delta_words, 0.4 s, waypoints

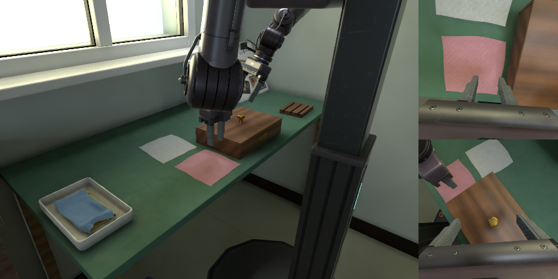R 124 298 963, -44 88 -15, -32 0 95, 110. L 20 401 797, -1 100 0, 64 1 77, 39. Base. Camera 482, 0 45 89, 100 0 0

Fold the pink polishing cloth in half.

R near 1 tipaway 0 L right 9 down 22 away 9 tipright 1 B500500500
